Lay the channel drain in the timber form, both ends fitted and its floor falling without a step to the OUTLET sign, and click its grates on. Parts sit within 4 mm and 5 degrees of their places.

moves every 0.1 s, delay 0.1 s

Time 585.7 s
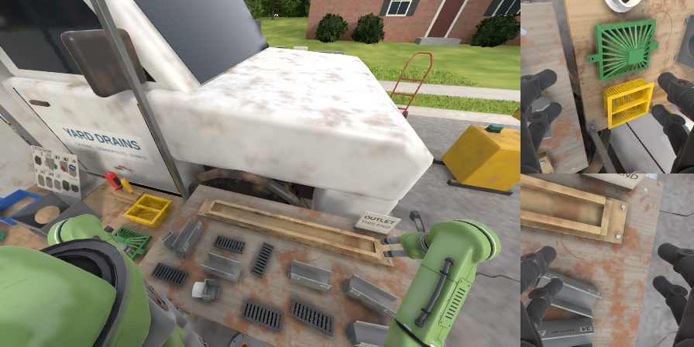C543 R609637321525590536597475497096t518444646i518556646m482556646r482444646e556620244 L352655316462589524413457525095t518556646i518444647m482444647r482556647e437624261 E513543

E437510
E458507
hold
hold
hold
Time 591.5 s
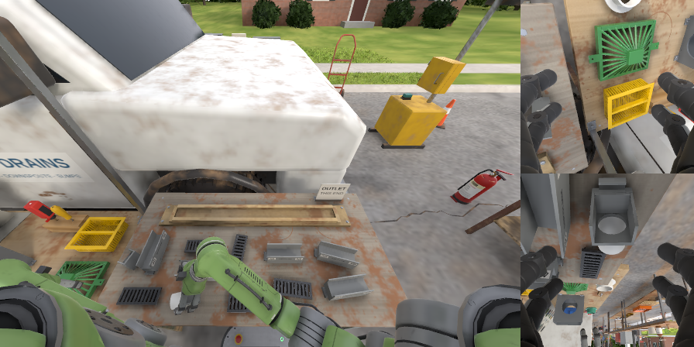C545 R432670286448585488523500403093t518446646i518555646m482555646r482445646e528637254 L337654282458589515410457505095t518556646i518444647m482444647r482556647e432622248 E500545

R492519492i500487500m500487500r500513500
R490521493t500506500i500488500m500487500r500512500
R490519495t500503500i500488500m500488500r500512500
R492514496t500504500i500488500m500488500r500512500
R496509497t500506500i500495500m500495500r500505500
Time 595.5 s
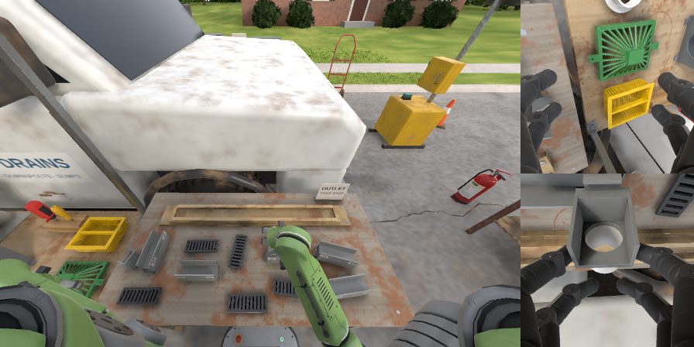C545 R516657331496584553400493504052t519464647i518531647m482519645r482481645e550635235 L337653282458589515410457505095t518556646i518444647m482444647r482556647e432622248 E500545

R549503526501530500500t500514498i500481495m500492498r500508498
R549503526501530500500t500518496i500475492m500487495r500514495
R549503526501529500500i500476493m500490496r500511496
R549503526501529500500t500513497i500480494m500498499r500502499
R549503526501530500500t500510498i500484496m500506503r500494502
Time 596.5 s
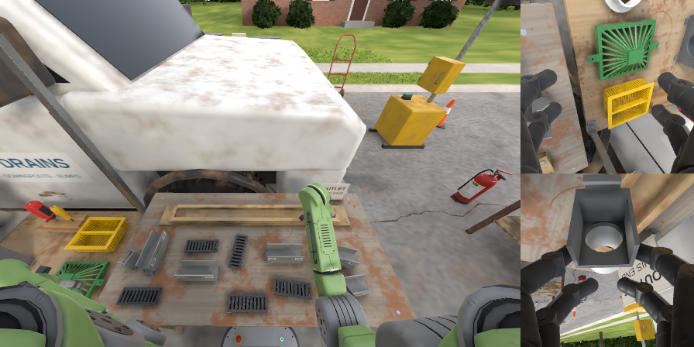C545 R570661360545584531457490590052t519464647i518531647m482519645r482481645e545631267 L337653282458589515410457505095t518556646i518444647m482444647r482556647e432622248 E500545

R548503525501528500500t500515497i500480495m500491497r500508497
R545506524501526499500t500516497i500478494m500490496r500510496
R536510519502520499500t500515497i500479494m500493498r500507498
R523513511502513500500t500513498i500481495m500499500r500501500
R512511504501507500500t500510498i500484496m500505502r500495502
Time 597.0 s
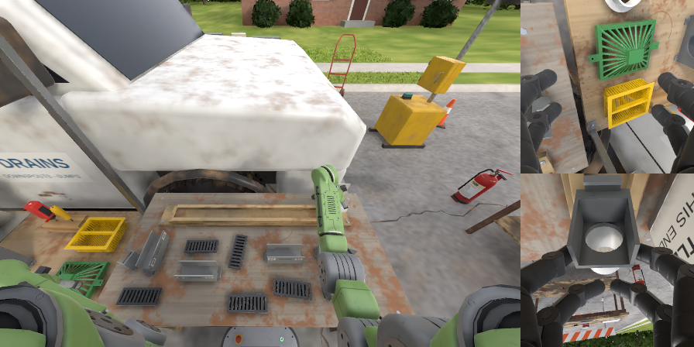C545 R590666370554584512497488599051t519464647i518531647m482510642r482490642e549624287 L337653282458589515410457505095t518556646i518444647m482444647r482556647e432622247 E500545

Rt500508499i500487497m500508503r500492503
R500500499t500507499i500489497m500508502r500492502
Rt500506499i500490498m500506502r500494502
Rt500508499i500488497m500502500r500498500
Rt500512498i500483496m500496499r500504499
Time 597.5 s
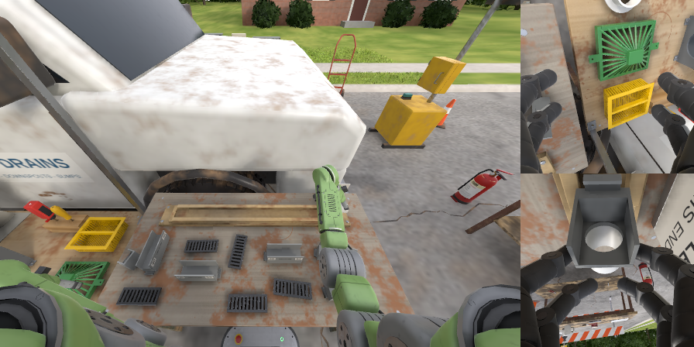C545 R591667371554583511499488599052t519463647i518531647m482518645r482481645e550624288 L337653282458589515410457505095t518556646i518444647m482444647r482556647e432622248 E500545

Rt500517497i500477494m500489496r500511496
R501500499t500519496i500474492m500487495r500513495
R500500499t500517497i500476493m500492497r500508497
Rt500513498i500481495m500501501r500499501e501510504
Rt500510498i501484496m500508503r500492503e501510504
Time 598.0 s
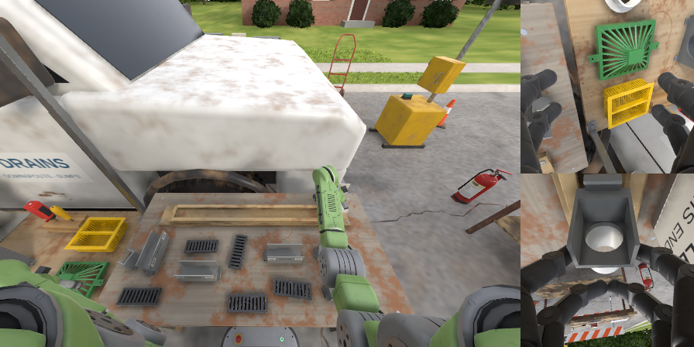C545 R591667371554583511499488599051t519464647i518531647m482508641r482492641e550624288 L337653282458589515410457505095t518556646i518444647m482444647r482556647e432622248 E500545

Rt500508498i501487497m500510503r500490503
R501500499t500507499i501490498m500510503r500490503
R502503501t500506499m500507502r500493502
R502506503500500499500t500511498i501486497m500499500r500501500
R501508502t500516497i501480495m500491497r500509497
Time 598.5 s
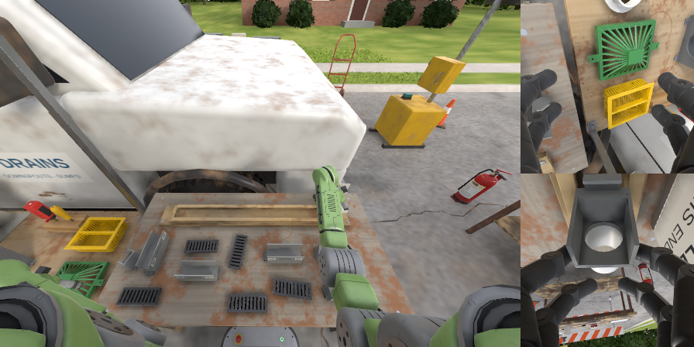C545 R591669372555583510499488599051t519463647i518531647m482519645r482481645e550625289 L337653282458589515410457505095t518556646i518444647m482444647r482556647e432622248 E500545

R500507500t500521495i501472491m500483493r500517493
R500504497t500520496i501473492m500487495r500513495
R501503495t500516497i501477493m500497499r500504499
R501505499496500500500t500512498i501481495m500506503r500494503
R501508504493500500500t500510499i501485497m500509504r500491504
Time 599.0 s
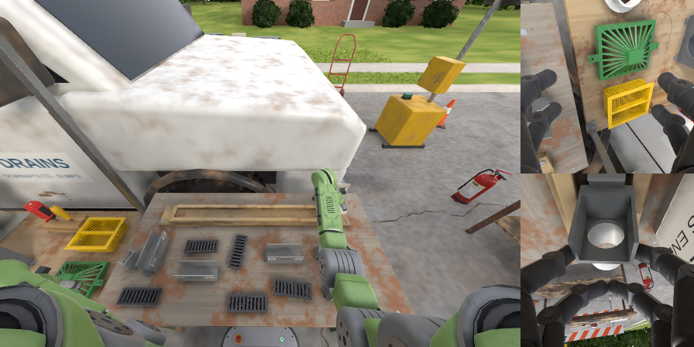C545 R592672372555583509499490600051t519464647i518531647m482508642r482492642e550625290 L337653282458589515410457505095t518556646i518444647m482444647r482556647e432622248 E500545

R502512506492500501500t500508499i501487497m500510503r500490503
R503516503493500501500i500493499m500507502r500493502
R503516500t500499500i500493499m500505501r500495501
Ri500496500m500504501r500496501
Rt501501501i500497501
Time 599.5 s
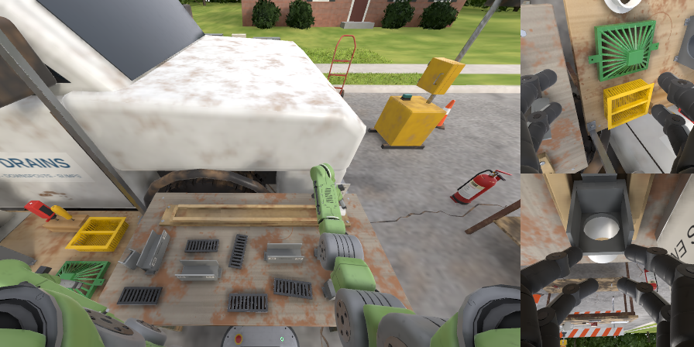C544 R593673376555584502499498600039t518469646i518524645m482518645r482482645e552620298 L337654283458589515410457505095t518556646i518444647m482444647r482556647e433622249 E500545

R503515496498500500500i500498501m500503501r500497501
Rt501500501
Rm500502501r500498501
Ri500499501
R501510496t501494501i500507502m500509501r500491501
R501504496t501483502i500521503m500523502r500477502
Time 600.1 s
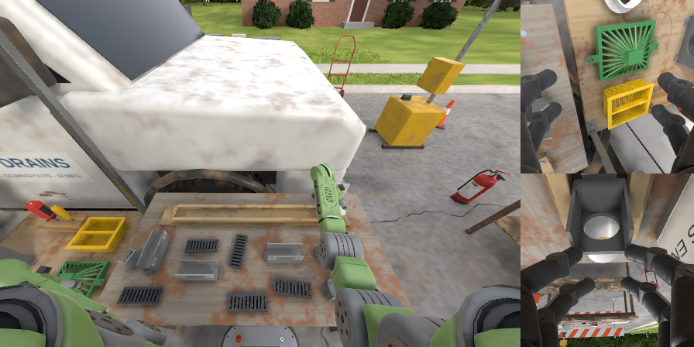C544 R593673376555584502499498600039t518470646i518524645m482522646r482478646e552620298 L337654283458589515410457505095t518556646i518444647m482444647r482556647e433622249 E500545

R502497497t501475501i500530502m500532501r500468501
R502489498t501475500i500528500m500527499r500473499
R501482497t500484498i500516498
R500480497t500495500
R500487498t500501500
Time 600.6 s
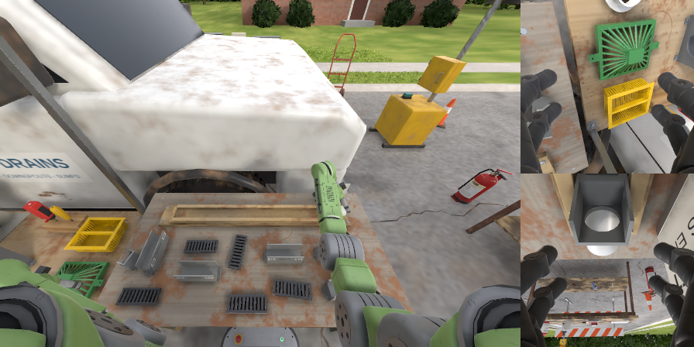C545 R592669374555584501499500600095t519443647i518554647m482553647r482447647e551619296 L337653282458589515410457505095t518556646i518444647m482444647r482556647e432622247 E500545

R500495499m500501500r500499500
hold
hold
R494500496499496502500
R485500491498491504500
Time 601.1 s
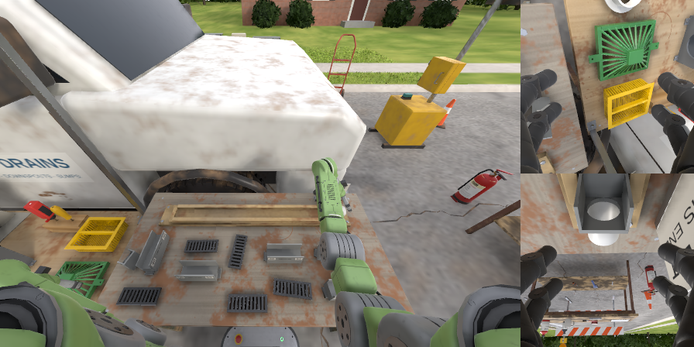C545 R592666374555584501498500600096t519445647i518556646m482556646r482444646e550619295 L337653282458589515410457505095t518556646i518444647m482444647r482556647e432622248 E500545

R475500486497485505500
R467500482496481507500
R462501480496478508500
R459502479497475508500
R458502479497474507500
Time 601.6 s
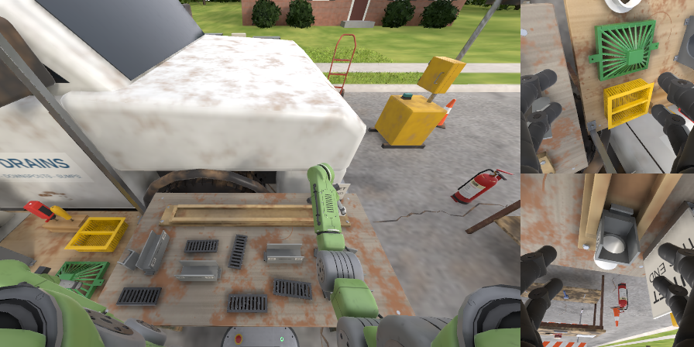C545 R577666367544589511470503595096t519445647i518556646m482556646r482444646e547625285 L337653282458589515410457505095t518556646i518444647m482444647r482556647e432622248 E500545

R458502479498473507500
R457502479499473506500
R457503478499473505500
R457503478500473504500
R457502479500473504500
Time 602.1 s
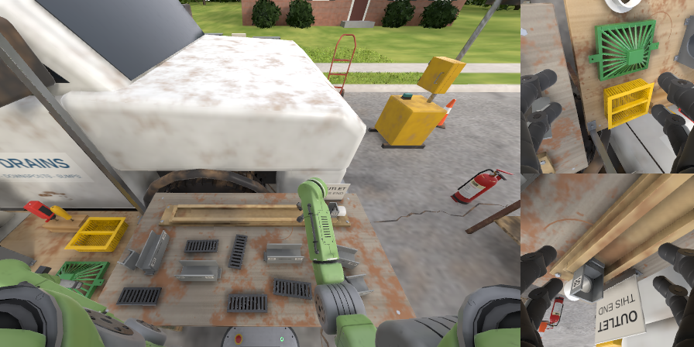C545 R551668355523594527424500565096t519445647i518556646m482556646r482444646e543631263 L337653282458589515410457505095t518556646i518444647m482444647r482556647e432622248 E500545

R456502479500473503500e498509477 Le500499500
R456503479500473502500
R456503478500473501500
R456502478500473501500
R456502478500473500500
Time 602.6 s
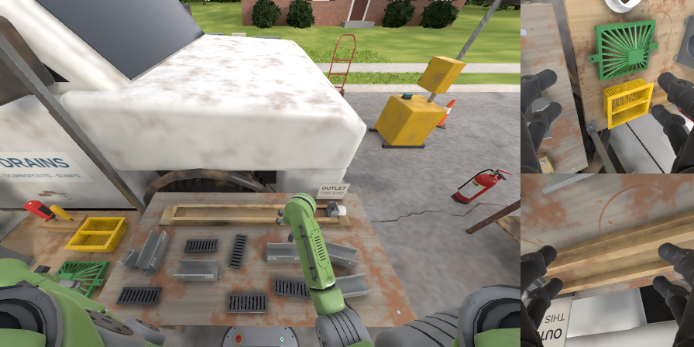C545 R529668346506594534403497524096t519445647i518556646m482556646r482444646e543634253 L337653282458589515410457505095t518556646i518444647m482444647r482556647e432621248 E500545

R456502479501473500500
R455503479501472500500
R455503479500472500500
R456502479500473500500
R456502480500473500500
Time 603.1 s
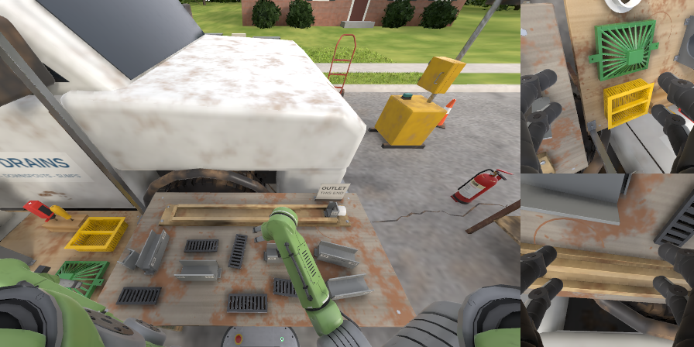C545 R501669333488593533405499468096t519445647i518556646m482556646r482444646e543635248 L337653282458589515410457505095t518556646i518444647m482444647r482556647e432621248 E500545

R455502480500473500500
R456501480500473500500
R456502479499473500500
R456502479499473500500
R456502480500473501500
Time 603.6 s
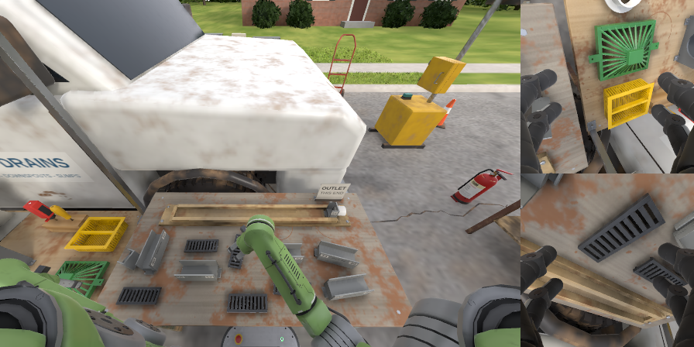C545 R476671322474594523433500426096t519445647i518556646m482556646r482444646e538635251 L337653282458589515410457505095t518556646i518444647m482444647r482556647e432621248 E500545

R457502480500473502500
R457501480500473503500
R458501480500474504500
R460501482501475504500
R464501484501478504500
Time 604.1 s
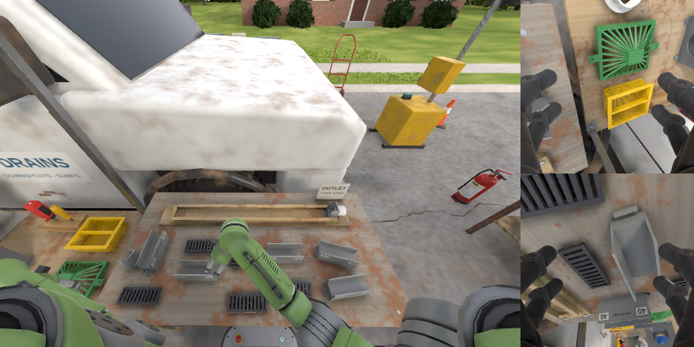C545 R452672311463593508477499403096t519445647i518556646m482556646r482444646e530634257 L337653282458589515410457505095t518556646i518444647m482444647r482556647e432621248 E500545

R473501487501484504500
R483500491501489503500
R493499496
R499499498500499501500
hold
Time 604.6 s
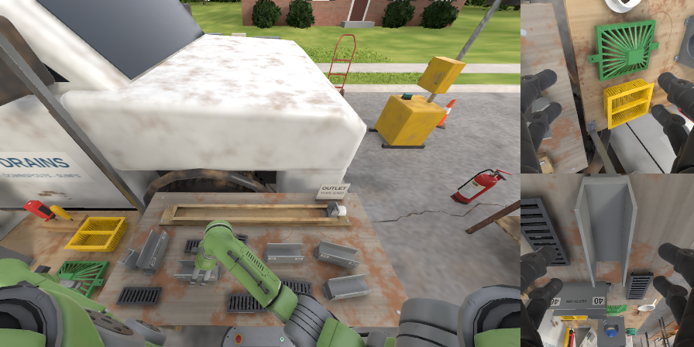C545 R441672306458591500500500400096t519445647i518556646m482556646r482444646e526634259 L337653282458589515410457505095t518556646i518444647m482444647r482556647e433621248 E500545

hold
R497508500t500503500i500496500m500497500r500503500
R492517500t500508500i500491500m500491500r500509500
R489522499t500511500i500487500m500488500r500513500
R488523499t500509500i500487500m500488500r500513500
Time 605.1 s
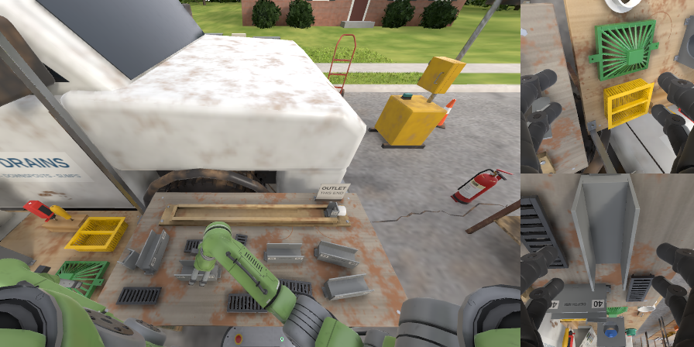C545 R438677306458591500499500400086t519449647i518551646m482551646r482449646e524635260 L337653282458589515410457505095t518556646i518444647m482444647r482556647e432621248 E500545

R490521499500500501500t500506500i500487500m500488500r500512500
R493517499t500504500i500488500m500488500r500512500
R497510499t500504500i500488500m500488500r500512500
Rt500506500i500495500m500494500r500505500
Rt500510500i500501500m500499500r500499500
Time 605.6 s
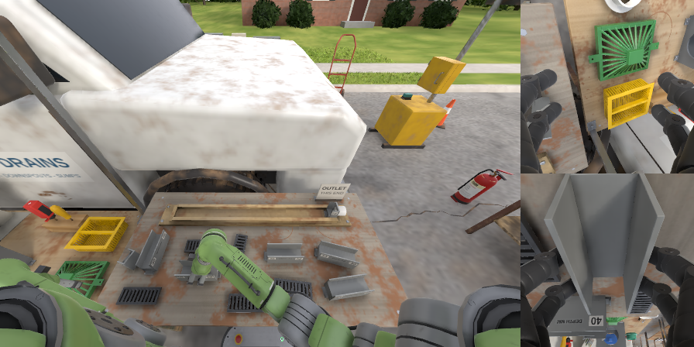C545 R434686306458591500500500400061t519458647i518535646m482535646r482465646e523635260 L337653282458589515410457505095t518556646i518444647m482444647r482556647e433621248 E500545

R501500499t500505500i500499500m500499500r500501500
Rt500508499i500484497m500484497r500517497
Rt500522493i500462486m500461486r500539486
Rt500537485i500446471m500446470r500554471
Rt500539483i500446469m500445468r500557468
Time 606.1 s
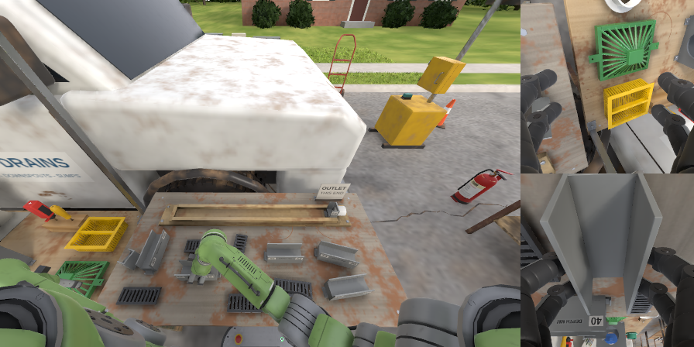C545 R434687306457590500500500400049t519466646i518531646m482532646r482467646e523635260 L337653282458589515410457505095t518556646i518444647m482444647r482556647e433621248 E500545

Rt500538484m500446469r500556469
R501498499
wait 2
R503489500500502500500
R508479503500505500500
R517473508500512500500
R527473513500519500500
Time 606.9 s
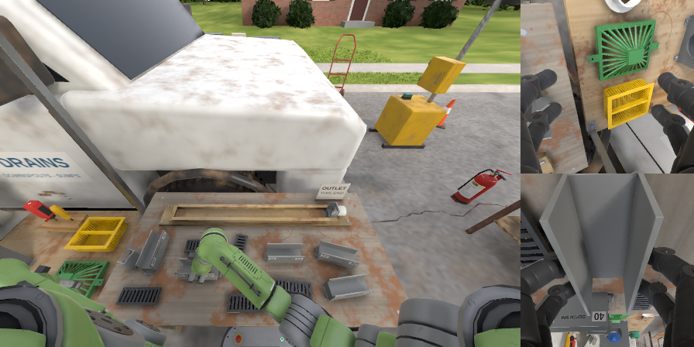C545 R435683306458591502496500400049t519467646i518531646m482532646r482467646e524635260 L337653282458589515410457505095t518556646i518444647m482444647r482556647e433621248 E500545

R534477517499525500500
R538483519499528501500
R540487520499530501500
R540489520499530500500
R539490520499530500500
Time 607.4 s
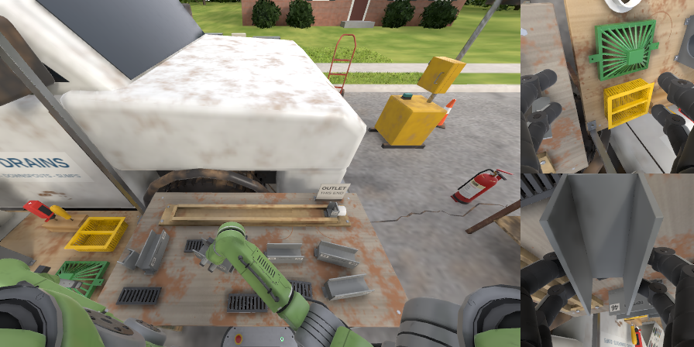C545 R455672318463590521447498415049t519467646i518531646m482532646r482467646e534635254 L337653282458589515410457505095t518556646i518444647m482444647r482556647e432621248 E500545

R539491521500530500500
R539491521500530500500
R540490521500530501500
R540491520500530501500
R539490520500530501500
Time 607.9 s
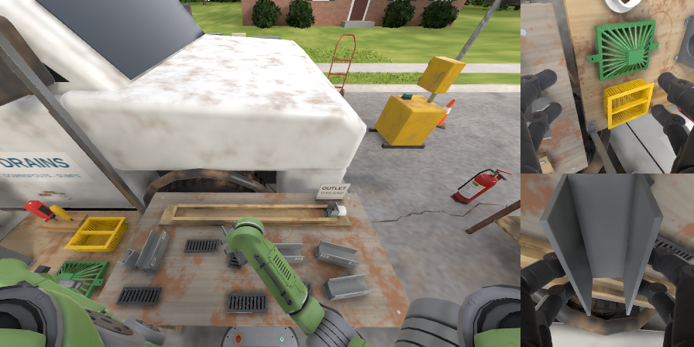C545 R477667330478590537410496457049t519467646i518531646m482532646r482467646e539634251 L337653282458589515410457505095t518556646i518444647m482444647r482556647e432621248 E500545

R539491520500530501500
R539490521500530501500
R539490521500530500500
R538490521500530500500
R539490521501529501500
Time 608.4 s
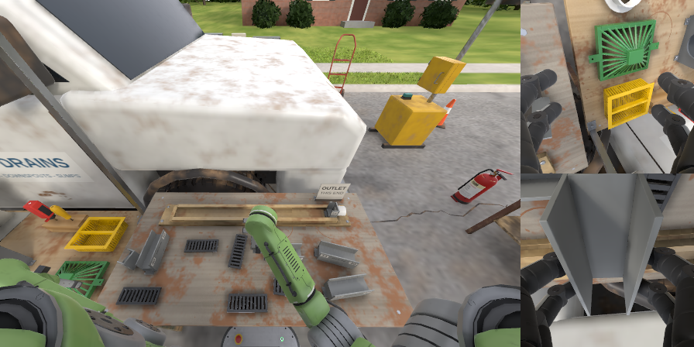C545 R498663342500590543401494512049t519467646i518531646m482532646r482467646e538631255 L337653282458589515410457505095t518556646i518444647m482444647r482556647e432621248 E500545

R539490521501529501500
R539490521501530501500
R539490521501530501500
R539490521501530500500
R538491521501529500500
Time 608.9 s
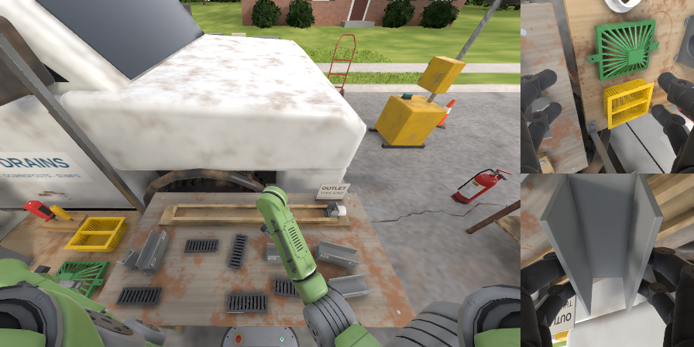C545 R520658354521590538423492563049t519467646i518531646m482532646r482467646e536626265 L337653282458589515410457505095t518556646i518444647m482444647r482556647e432621248 E500545

R538492521501528501500
R539494521502528501500
R540498520502528500500
R540502519502527500500
R540507518501525500500
